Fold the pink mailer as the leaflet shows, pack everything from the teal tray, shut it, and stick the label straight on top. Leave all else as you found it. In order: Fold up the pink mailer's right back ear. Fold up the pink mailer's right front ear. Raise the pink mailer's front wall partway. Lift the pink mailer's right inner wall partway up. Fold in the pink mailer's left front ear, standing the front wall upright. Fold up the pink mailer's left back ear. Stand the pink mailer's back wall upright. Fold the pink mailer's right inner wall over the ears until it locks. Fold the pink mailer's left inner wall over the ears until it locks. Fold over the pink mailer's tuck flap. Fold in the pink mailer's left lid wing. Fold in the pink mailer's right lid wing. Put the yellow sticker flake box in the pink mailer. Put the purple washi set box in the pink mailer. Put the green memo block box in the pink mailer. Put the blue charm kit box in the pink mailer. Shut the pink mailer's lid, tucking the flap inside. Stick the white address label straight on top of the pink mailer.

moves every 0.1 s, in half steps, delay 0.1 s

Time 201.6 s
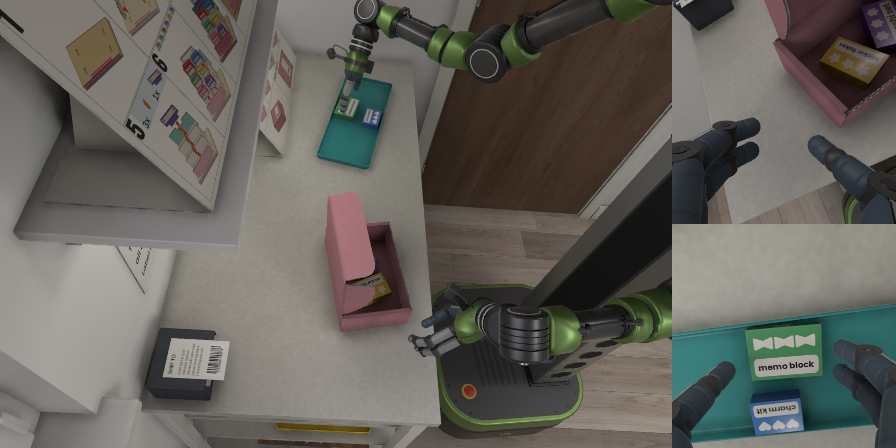C556 R523740520490600503528500596090t500446646i512553647m488553647e599669482 L559726340436577506546532583041t500529646i512472647m488471647e670685341

R504514498
R504514498
R504516496
R504522498
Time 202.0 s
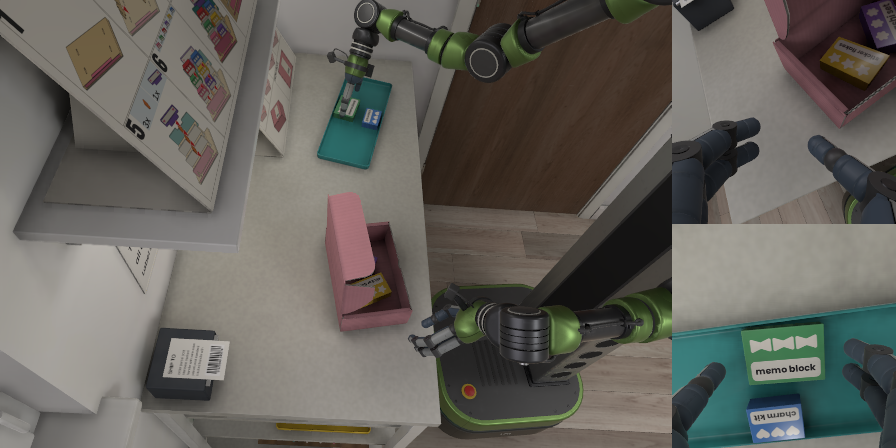C556 R523743520490600503528500596101t500440645i512558647m488558647e599668482 L559726340436577506546532583041t500529646i512472647m488471647e670685341

R502528498
R502530498
R502528498
R502518498
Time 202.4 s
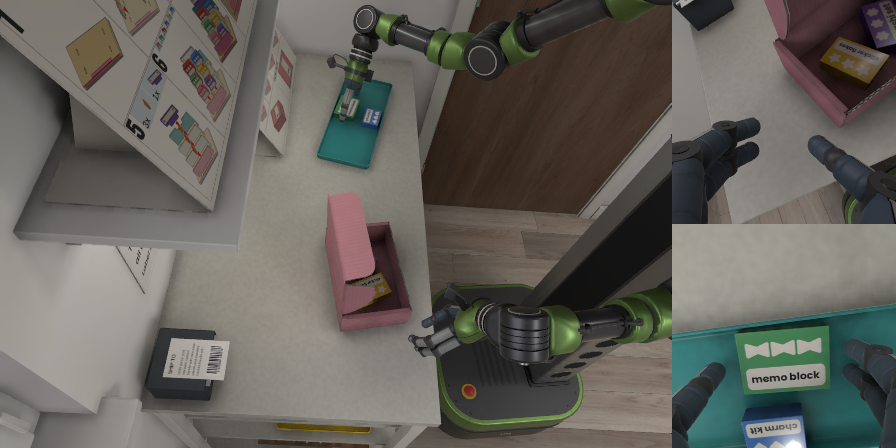C556 R523747520490600503528500596101t500440645i512558647m488558647e598668483 L559726340436577506546532583041t500529646i512472647m488471647e670685341

R502508498
hold
hold
Rt500505500i500496500m500497500
Rt500506500m500496500
